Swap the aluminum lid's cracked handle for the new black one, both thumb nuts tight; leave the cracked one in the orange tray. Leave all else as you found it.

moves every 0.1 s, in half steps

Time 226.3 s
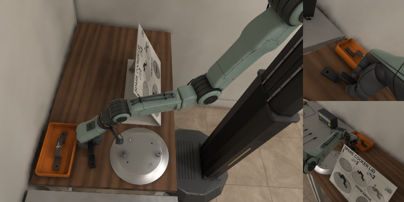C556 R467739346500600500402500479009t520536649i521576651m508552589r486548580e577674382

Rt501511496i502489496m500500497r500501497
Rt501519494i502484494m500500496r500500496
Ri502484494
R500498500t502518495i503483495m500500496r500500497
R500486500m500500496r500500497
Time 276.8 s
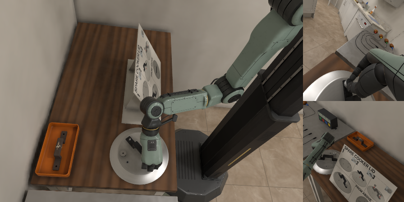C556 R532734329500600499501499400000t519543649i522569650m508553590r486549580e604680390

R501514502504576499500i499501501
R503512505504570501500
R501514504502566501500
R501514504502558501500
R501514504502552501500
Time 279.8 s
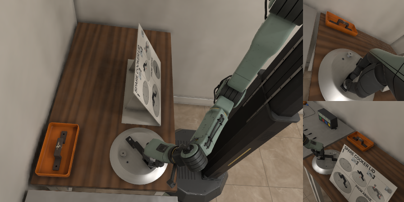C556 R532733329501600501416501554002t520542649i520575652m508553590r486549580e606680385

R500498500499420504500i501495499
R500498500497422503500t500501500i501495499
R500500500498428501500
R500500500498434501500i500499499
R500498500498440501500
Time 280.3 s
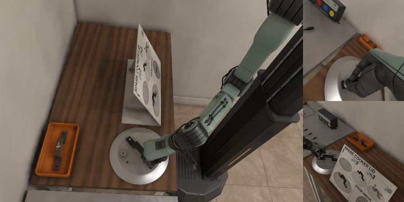C556 R533733329501600501401501488000t520543649i522569650m508553590r486549580e618680400

R499498502498446501500
R500500500498450501500
R500500500498452501500
R498498499499452502500
R498498499499452502500
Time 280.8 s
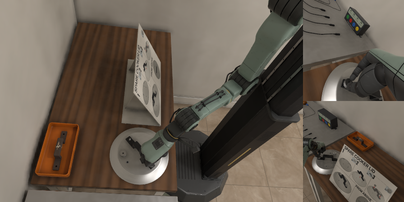C556 R533733329500600500417500444000t520543649i522570650m508553590r486549580e623679402

R500500500498452499500
R499502502498452499500
R499500502500450500500
R500500500500448500500
R500500500500444500500
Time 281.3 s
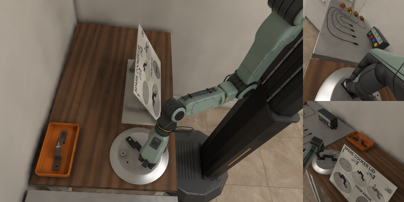C556 R533733329500600500448500414000t520543649i522570650m508553590r486549580e620680398

R498500499500440500500
R498502499501434498500
R499502502502426499500
R499500502502420499500
R500500500501418498500
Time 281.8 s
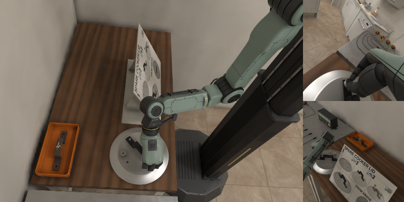C556 R533733329499600500512500401000t520543649i522570650m508553590r486549580e604680390

R500500500501418498500
R500500500502420499500
R500504500502430499500
R500516500503446497500
R502518501503488497500
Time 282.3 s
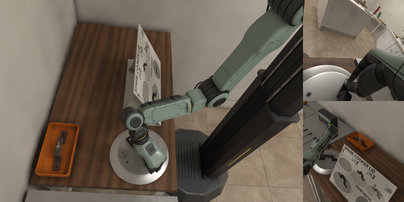C556 R532734328500600499573499431000t520543649i522569650m508553590r486549580e585676382

R501514502502544499500
R501514504502578501500
R501514504502588501500
R501514502502588501500t499500500i500500501
R501514502502586501500
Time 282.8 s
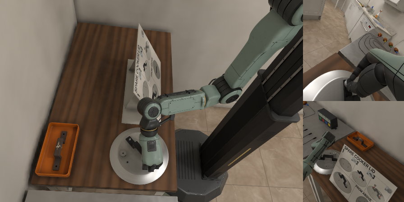C556 R533734329500600499510499400000t520543649i522569650m508553590r486549580e602680389

R501514502502582501500t499500499
R501514502502574501500
R501514504502568501500
R501514504502562501500i499502501
R501514504502556501500
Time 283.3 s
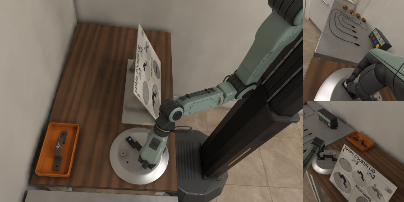C556 R532734328500600499448499415000t519543648i522568650m508553590r486549580e619680397

R501514504502552499500
R501514504502550499500i499504500
R501514504502548499500t500500501
R503514505502550501500
R503512503504550501500t501500501i499504501
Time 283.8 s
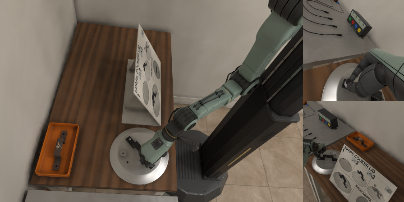C556 R532734329500600499417499444000t519544648i522569650m508553590r486549580e623679402

R501512502502548499500t501499500i499504501
R499512502502550499500
R501512502502552501500t501498500
R501512502502552501500t501498501i499504501
R501512502501556498500
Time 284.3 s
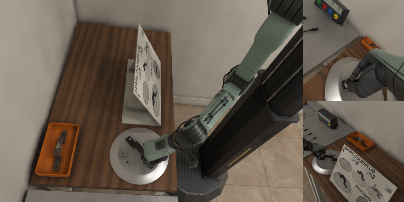C556 R532734329499600499401499487000t519544648i522569650m508553590r486549580e619680402

R501512502501562498500t501498501
R499512502502568499500i499505502
R499512502502576499500t501497501
R501512502502582499500
R501514502502586499500
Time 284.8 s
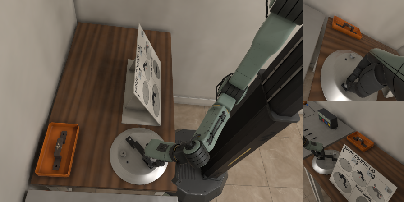C556 R533734329499600499419500558000t519543649i522568650m508553590r486549580e609680389

R499512502502584499500i499506501
R499512502502556499500i499507501
R499512502502522499500
Ri499508502
Rt502497500
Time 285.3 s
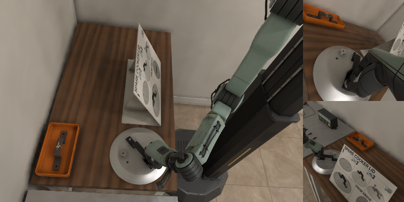C556 R533734329500600500442500581000t519543649i522568650m508553590r486549580e601679378

hold
R499502502500488500500i498508502
R499492502500470500500
R499492502500446500500
R499496502499426502500t499501500i500500501
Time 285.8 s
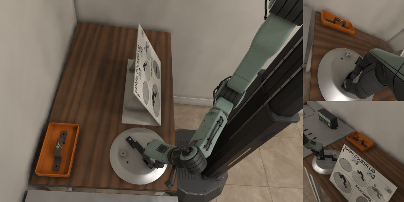C556 R533733329501600500420500560004t521541649i520576652m508553590r486549580e605680384

R501498502499418502500t499502500i501496499
R499498502498420501500i501494499
R498498499498426501500
R500500500497434503500i500498499
R500500500497438503500
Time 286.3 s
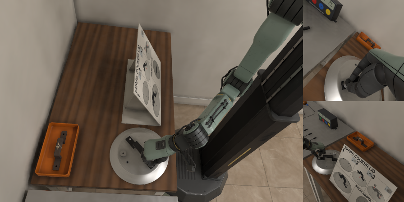C556 R533733329501600501400501499000t520543649i521570651m508553590r486549580e617680400

R500498500498444501500
R500498500498450501500
R500500500498452501500
R499500502500452500500
R499500502500452500500
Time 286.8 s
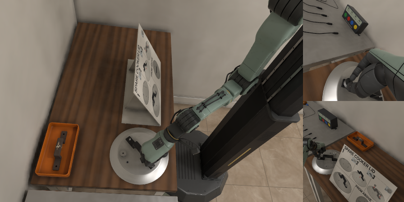C556 R533733329500600501413501452000t520543649i521569650m508553590r486549580e623679402

R498498499498450501500
R498500499498452501500
R500510500500456500500
R501520502500464500500
R499516502500496500500
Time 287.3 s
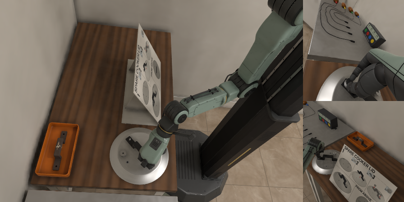C556 R532734329499600499440499420000t520542649i522569650m508553590r486549580e622679399

R501512502501530498500
R503512503502546499500i500501501
R503514503502548499500t500501500
R501514502502548499500
R503514503502550499500
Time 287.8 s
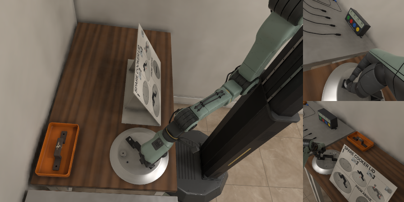C556 R532734328499600499413499450000t519542649i522568650m508553590r486549580e623679402

R503514503502550499500i499503501
R503514503502550499500
R501516504502544499500
R501522504502524499500
R503526505502516499500t502501500i499504501
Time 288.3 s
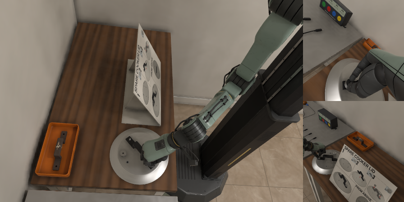C556 R532734328499600499402499481000t518542649i522568650m508553590r486549580e620679402

R504526507502534499500
R502526507503552497500i499505501
R503526505503562497500t503501500
R503526505503570497500
R502526507503576497500
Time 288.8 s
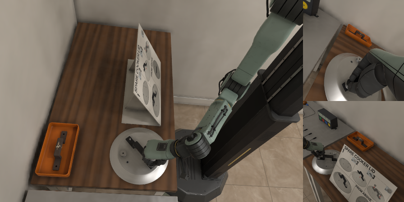C556 R532734328498600498406499535000t517543648i522568650m508553590r486549580e613680395

R502526507503578497500t505500500i498505502
R505526505503576497500t506500500i498506502
R506526508504576495500i498507502
R508526508504554495500
R508526508504524495500
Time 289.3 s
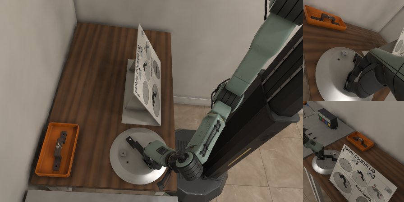C556 R532735328498600499441500581000t520544648i522568650m508553590r486549580e602679379

R510524509t504499501i497508502
hold
R506524508503502497500t503498501i497509502
R506500508t502493500i497513501
R504466507503500497500t502488500i496518500
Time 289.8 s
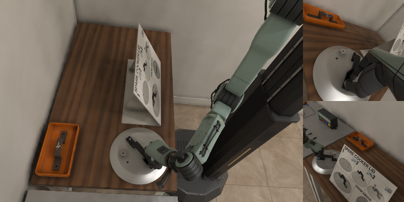C556 R533734329500600500442500581001t523542649i521572651m508553590r486549580e602679378

R483446508500482500500t499486500i496519499
R458446516500460500500t497489500i497515498
R444466524500444500500t497495500i499504499
R440488523499440502500i501495500
R438498520499438504500
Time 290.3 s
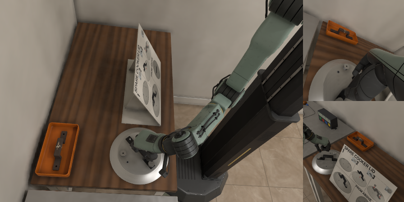C556 R520724333501600500412501548023t520528649i519587650m508553590r486549580e604680385

R438500520499436504500i501495500
R442500522499440504500
R447498521499446504500
R449502519499450504500
R452510516499454504500
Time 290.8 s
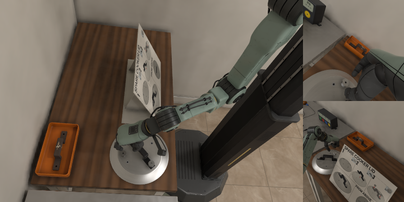C556 R507724338501600500400501501021t520528649i520584650m508553590r486549580e607680390

R463512513499462504500
R481508507499480502500
hold
hold
hold
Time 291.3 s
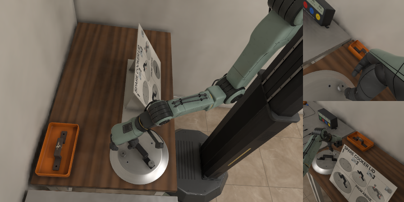C556 R502726340500600500401500483021t520528649i520584650m508553590r486549580e606680390

hold
R501520498
R501538496
R503548497
R503546497
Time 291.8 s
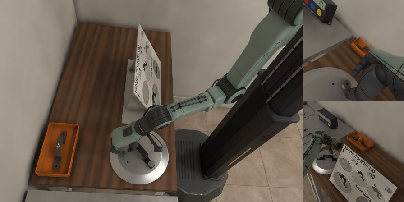C556 R502733340500600500401500483021t520528649i520584650m508553590r486549580e606680390

R501540498
R500530500
R500516500
R500504500500498500500
hold
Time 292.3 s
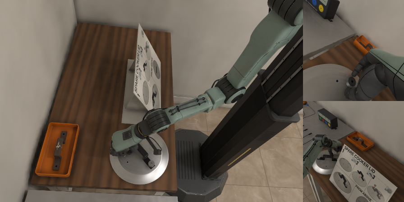C556 R502739339500600500402500483021t520528649i520584650m508553590r486549580e606680390

hold
Rt500501500
Rt500504500i500497500
hold
Rt500504500i500497500
Rt500504500i500496500
Rt500504500
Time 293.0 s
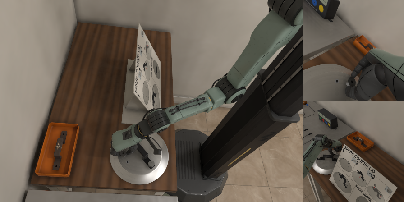C556 R502739339500600500402500483014t520533649i520581650m508553590r486549580e606680390

Rt499504500i500496500
Rt499504500i500496500
Rt500499500i500501500
Rt501505499i501495499m500500499r500500499
Rt501512497i501489497m500499496r500500496
Rt501516495i502484496
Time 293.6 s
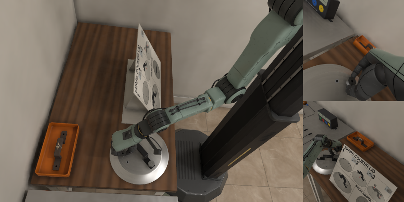C556 R502739339500600500402500483010t520536649i521578650m508553589r486549579e606680390

R500498500i502486496m500500496r500500496
R500482500t501516495i502485495m500500496r500500497
R501462502m500500496r500500497
R506450516500498500500m500500496r500500497
R514448533500494500500m500500496r500501497
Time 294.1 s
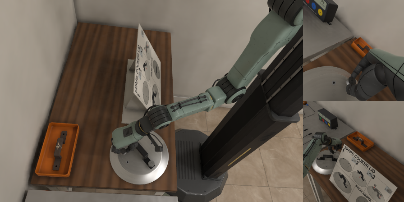C556 R502732341500600500402500482008t520538648i521577649m508552582r487549573e607680391

R521464551500488500500
R524488565500486500500i502485496m500500496r500501497
R522504562500488500500
R518514548501490498500m500501498r500501497
R510522525501494498500
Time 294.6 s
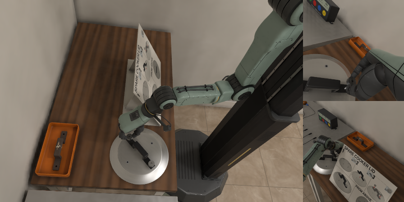C556 R508729355500600500404500471008t520538648i521577650m508553577r486550569e617680395

R504526509
R501518502
R500506500
hold
hold
R501502498
